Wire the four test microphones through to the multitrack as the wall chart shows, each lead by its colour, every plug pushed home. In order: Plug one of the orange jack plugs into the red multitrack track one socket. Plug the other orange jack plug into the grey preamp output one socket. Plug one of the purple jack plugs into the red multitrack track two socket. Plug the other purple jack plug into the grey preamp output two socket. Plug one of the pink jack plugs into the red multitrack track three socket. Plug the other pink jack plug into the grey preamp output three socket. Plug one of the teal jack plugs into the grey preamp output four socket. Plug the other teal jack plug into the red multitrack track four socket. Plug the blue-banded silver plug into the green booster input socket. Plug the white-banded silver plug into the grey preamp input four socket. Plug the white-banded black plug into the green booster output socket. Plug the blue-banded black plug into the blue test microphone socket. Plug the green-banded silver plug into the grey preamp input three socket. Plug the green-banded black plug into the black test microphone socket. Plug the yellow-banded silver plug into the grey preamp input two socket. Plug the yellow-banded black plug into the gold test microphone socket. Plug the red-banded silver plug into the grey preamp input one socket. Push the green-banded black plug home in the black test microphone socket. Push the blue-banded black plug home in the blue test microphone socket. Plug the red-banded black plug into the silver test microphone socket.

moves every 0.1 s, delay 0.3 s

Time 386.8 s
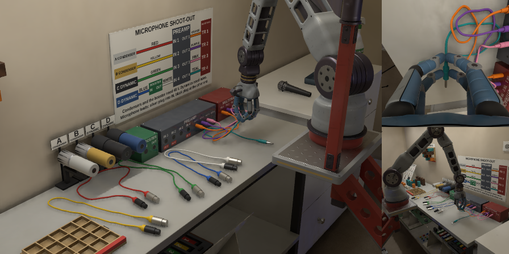C524 R553693701495600503425495566000t519494647i518507648m482513646r482489645e575544664

R488500522501447502500t500518490i500474485m500479489r500520490
R488500521501448502500t499519490i500473485m500478489r500521490
R489501521500449501500t499518491i500475486m500480491r500519491
R490504519500455501500t499513493i500481490m500486494r500513494
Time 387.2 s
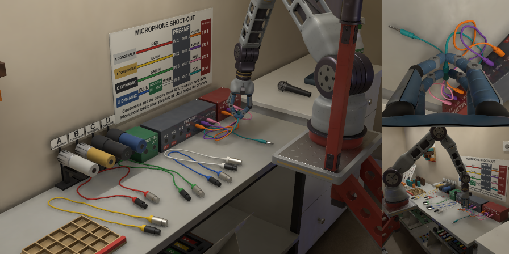C524 R548693711492600498401492487000t519494647i518506647m482512646r482490645e575550669

R491508515500464501500t500508496i500488494m500493497r500506497
R493514511500476501500i500489495m500493498r500506498
R494518508500486501500i500488495
R495520505t499510496i500487494m500491497r500508497
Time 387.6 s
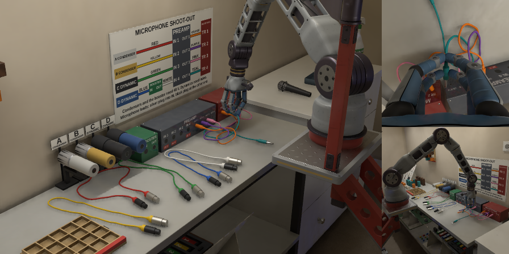C524 R544694718493600493425490434000t519494647i518506647m482512646r482489645e573554672

R495519504t499511495i500485493m500490495r500510496
R496516503501500500500i500484493m500488495r500511496
R498511501t499512494i500483491m500487494r500512495
R499505501t499508497i500488495m500493498r500506498
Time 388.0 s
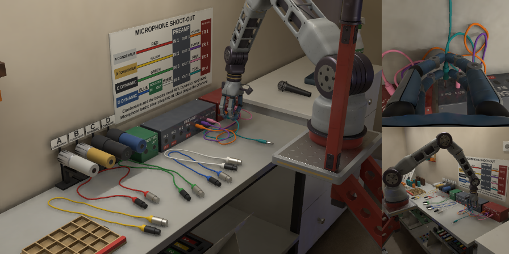C524 R541701721493599492438490422000t519494647i518506648m482513646r482489646e571562676

hold
hold
Rm500493497r500507497
Rt500509496
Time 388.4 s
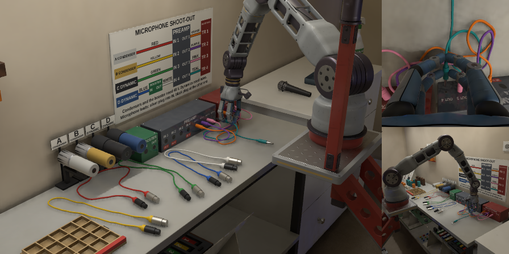C524 R540705722494600493439490422000t519494648i518506648m482512646r482489646e569566678

R499499501500499500500
R497499503
R496499504500498501500
R495499505500498501500
R494499506
R492500506
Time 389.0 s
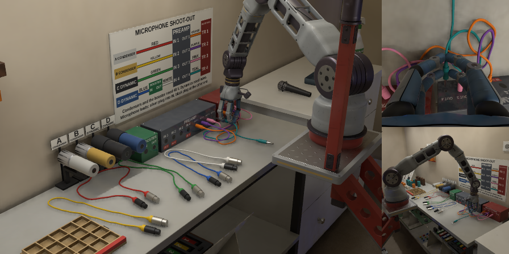C524 R540705722493600493439490421000t519494648i518507648m482513646r482489646e569566678

R492500506
R493500506
R494500505
R495500503
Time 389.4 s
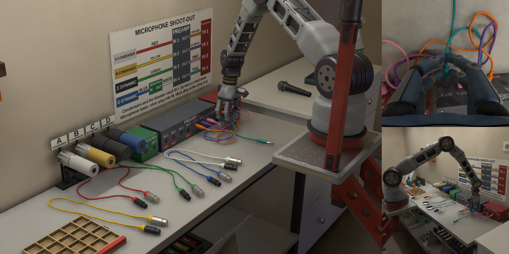C524 R537705725493599493441490420000t519494648i518507648m482513646r482489646e568568678

R497500502
hold
hold
R497500502
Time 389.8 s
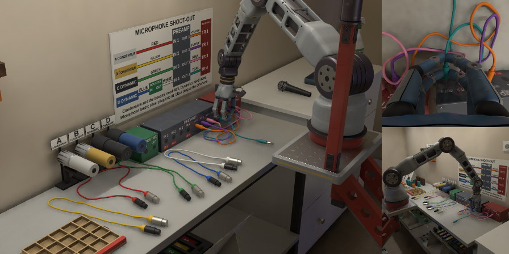C524 R535704726493599492441490420000t519494648i518507648m482512646r482489645e567569679

R495500504
R493500506
R492500507r500506498
R490499508
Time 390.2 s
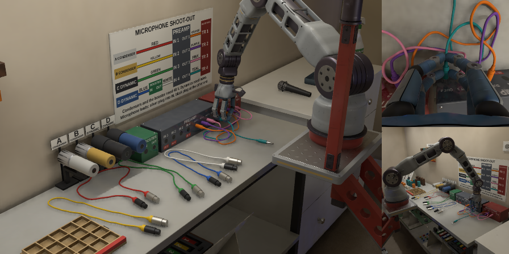C524 R534704727493599493441490420000t519494648i518507648m482512646r482489645e567569679

R489499509t499509496
R489499509
R491500506
hold
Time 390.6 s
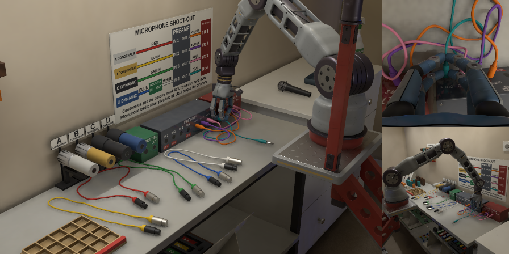C524 R532704729493599492441490420000t520494648i518507648m482511645r482490645e566571679

hold
R498500502
R499500501
R501500499
R502500498
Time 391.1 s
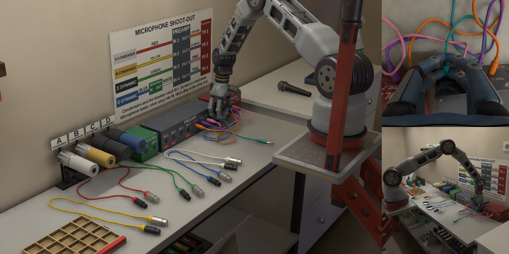C524 R530704730493599492441490420000t519494648i518507648m482511645r482489645e565573679

hold
hold
hold
hold
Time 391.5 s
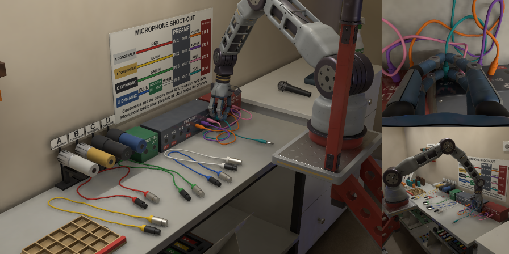C524 R531704730493599493441490420000t519494648i518507648m482511645r482490645e566572679

hold
R501501499
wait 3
Rt499507496i500490495m500496498r500505498
Rt499499498i500499497m500501500r500499500
Rt499489499i500510499m500507501r500493501
Rt499487499i500513499m500509501r500491501
R500501500t500488500i500513500m500508501r500491501
Rt500495500i500507500m500504501r500495501
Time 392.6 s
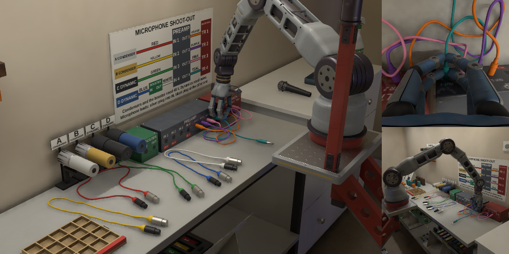C524 R531704729493599493441490420000t519493647i518507647m482512645r482489645e566572679

Rr500498500
hold
R500497500
R501493499
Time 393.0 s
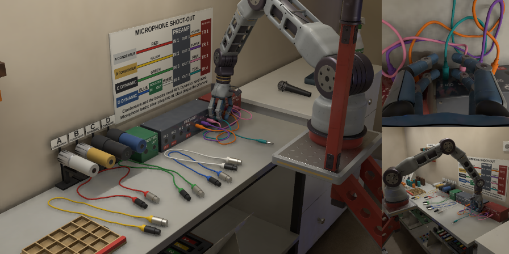C524 R531705729493599493441490420025t518480646i518520647m482520647r482480647e566572679

R502486499
R503481498
R504478497501504500500
R506480494501509500500
R509484491500519499500
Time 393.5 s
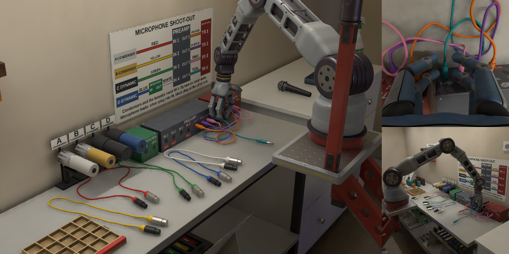C524 R532702729493599493441490420025t518480646i518520647m482520647r482480646e566569678

R513491488500532499500
R517497484500543499500
R520500481500549498500
R520500481500553498500
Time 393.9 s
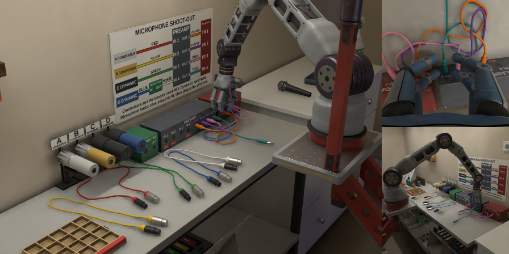C524 R534694727492600495430491429025t518480646i518520647m482520647r482480646e569561675

R520499481500554498500
R521500480499554498500
R521500480499554498500
R521500480499555498500
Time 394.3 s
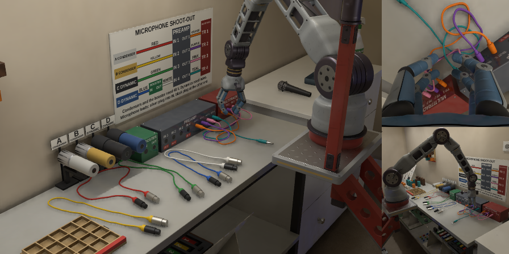C524 R542693720492600500401492489025t518480646i518520647m482520647r482480646e572554671

R520499481499555498500
R520500481498554499500
R520500481498554499500
R520500481498554499500
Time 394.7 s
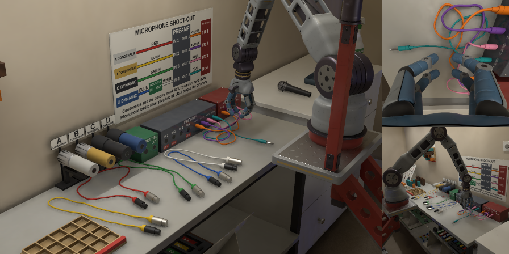C524 R551693712496600504422495562025t518480646i518520647m482520647r482480646e574549668

R520500481498554500500
R519501483498549500500
R516505485498540500500
R510508490499529500500
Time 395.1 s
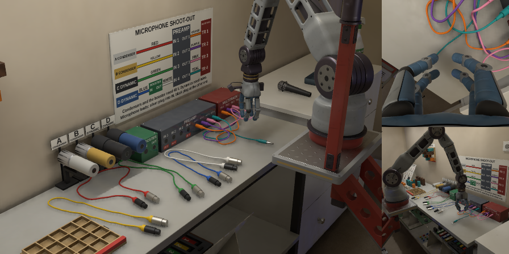C524 R559693704500600502489498599025t518480646i518520647m482520647r482480646e577545666

R506510494500517500500
R503510497500508500500
R501508499
R500505500
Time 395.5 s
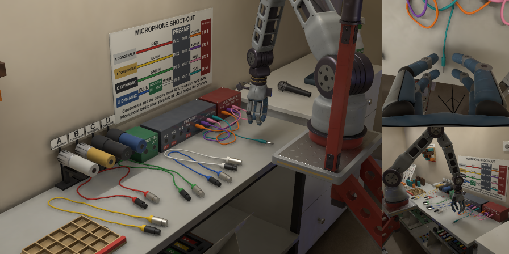C524 R566695697500600500549500587025t518480646i518520647m482520647r482480646e580545667

hold
hold
hold
hold
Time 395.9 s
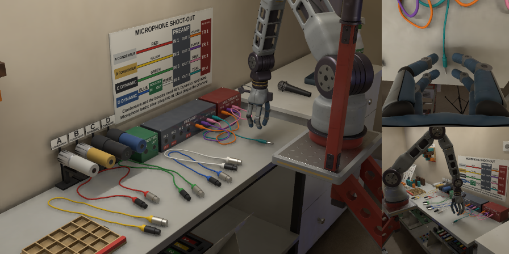C524 R567698697500600500552500585025t518480646i518520647m482520647r482480646e579547668

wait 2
R500500501
hold
R500500500
hold
R500501500t500501500i500498500m500498500r500501500
R501507499501499501500i500499500m500499500
R502516498501497501500t500505499i500493498m500492498r500507498
R503525496502496501500t500501500i500499500m500498500r500501500
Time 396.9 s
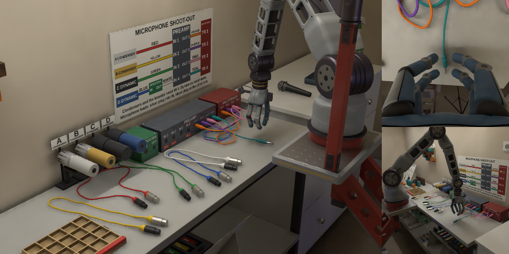C524 R567698697500600500552500585025t518480646i518520647m482520647r482480646e579547668

R502530497502496501500
R502529497t500506498i500491497m500491497r500508498
R501525499501499500500t500501500i500500501m500500501r500500501
R501516500t500502499i500497499m500497499r500503499
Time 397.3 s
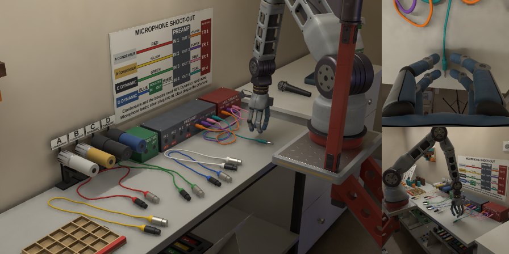C524 R567704696499600502549499587018t518483646i518516646m482516646r482483645e578551671

R500508500t500498502i500504502m500505502r500497502
R500504500m500504501
Rt500499501r500498502
Rt500498501m500505502r500497502
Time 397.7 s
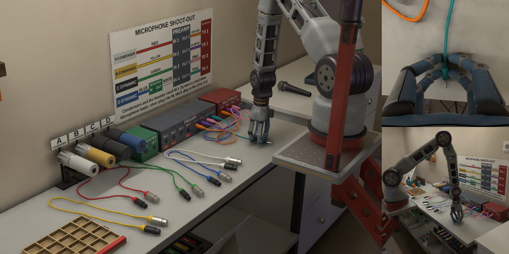C524 R568714696499600503547498588013t518485645i518514645m482513645r482485645e576559677

hold
Rt500500501i500499500m500502501r500498501
Rt500504500i500495500m500497501r500502501
hold
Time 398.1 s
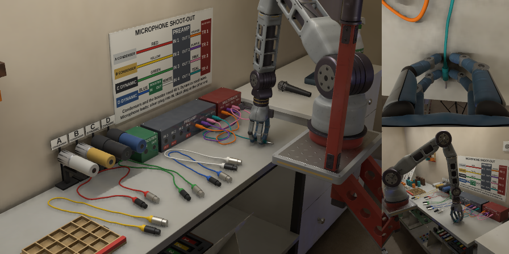C524 R568714696499600503547498588015t518485646i518516646m482514646r482486645e576559677

Rt500505500i500495500m500496501r500503501
Rt500504500i500495500m500496500r500499500
Rt500504500i500495500m500495500r500499500
Rt500505500i500495500m500499500
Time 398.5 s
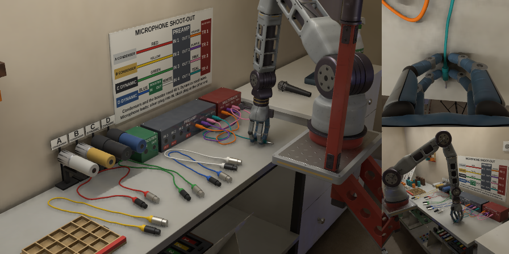C524 R568714696499600503547498588009t518488646i518512647m482514646r482485646e576559677

Rt500505500i500495500r500499501
Rt500506500i500494500m500501500
Rt500507499i500493499
Rt500503499i500496499m500498500r500501500
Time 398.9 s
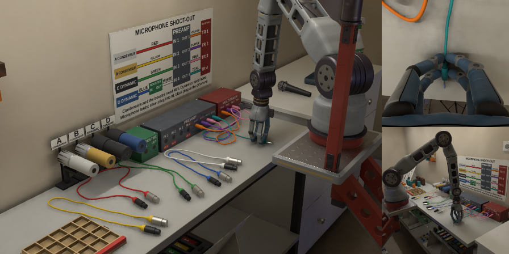C524 R568714696499600503547498588001t518492647i518509647m482512647r482484646e576559677

Rt500510495i500485493m500488496r500512496
Rt500517491i500476487m500478490r500521491
Rt500522488i500470482m500474486r500526487
Rt500521489i500470483
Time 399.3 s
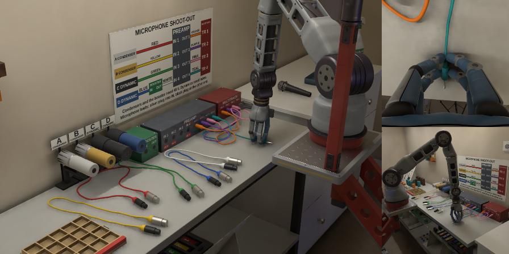C524 R568714696498600503547498588000t518493648i518509648m482513647r482484647e576559677

R500504500
Ri500472484r500524488
hold
hold
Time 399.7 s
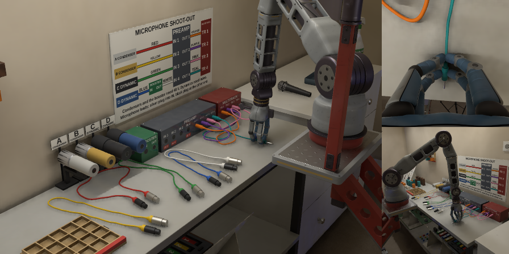C524 R568714696498600503547498588000t518494647i518507647m482510646r482487646e576559677

R500498500
R500490500
R500478500
R500468501500498500500
R500464506500492500500
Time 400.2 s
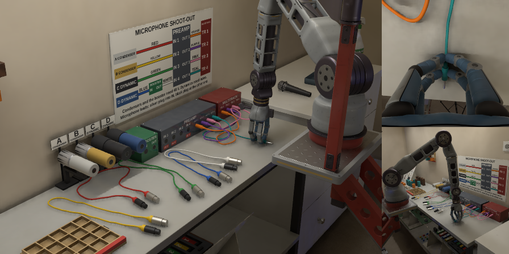C524 R568713696498600503547498588000t518495647i518506647m482510646r482487646e576558676

R501465512500484499500
R502471522500471499500
R502478530500459500500
R502488537500451500500
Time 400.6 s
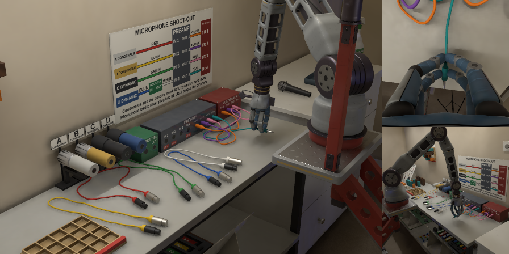C524 R568701697498600503540498592000t518495647i518506647m482510646r482487646e579549670

R503496539501446500500
R503501540501443500500
R503500541501442500500
R503501542501442500500
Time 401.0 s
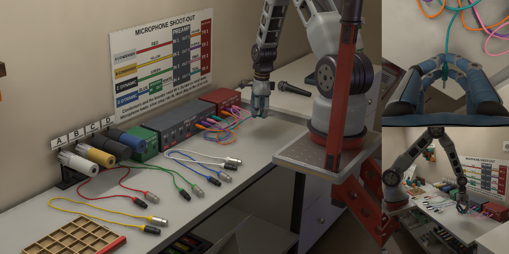C524 R569693710497600502481497598000t518495647i518506647m482510646r482487646e584545669

R504500542501442501500
R503500541501442501500
R503500541501442501500
R503501541501442501500
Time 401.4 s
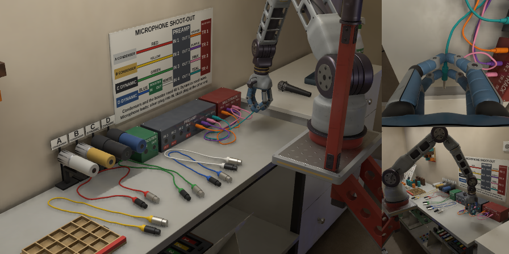C524 R570693729496600500410496543000t519495647i518506647m482510646r482487646e588553677

R503501541501443501500
R502503537501448501500
R501505532501455501500
R500511524500468501500
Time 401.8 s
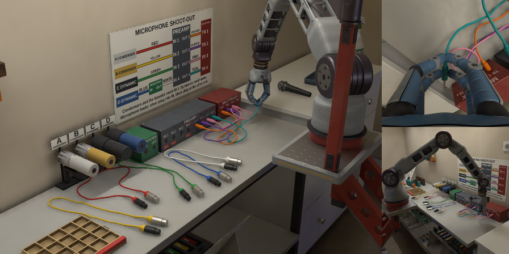C524 R571693744495600498404495472000t519495647i518506647m482510646r482487646e590560682

R498517516500481500500
R497521509501491500500
R496521505
R496518503
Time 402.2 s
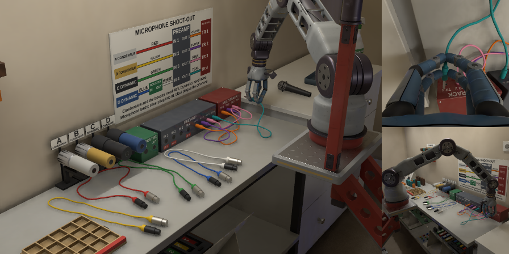C524 R572696756496600495435494425000t519495647i518506647m482510646r482487646e590571688

R496513502
R498507501
hold
hold
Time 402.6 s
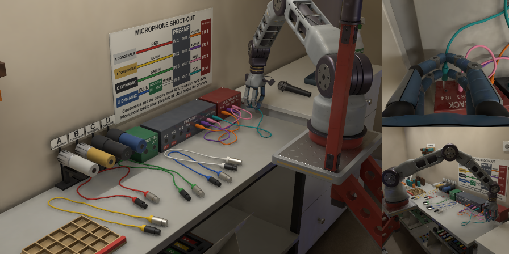C524 R570705759496600496438494421000t519495646i518506647m482510646r482487646e589580692

hold
R499500501499498499500
R497499503498496498500
R495499504497494497500
R494499505498494497500
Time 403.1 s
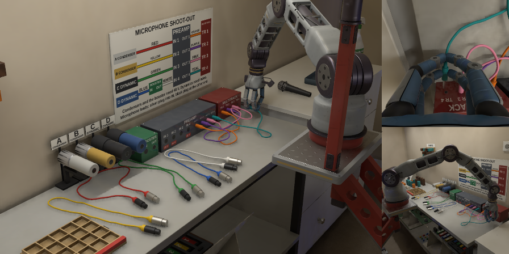C524 R570705759496600496438494421000t519496646i518507647m482510646r482487646e589581692

R492500506499497498500
R492500506
R493501506
R493500506
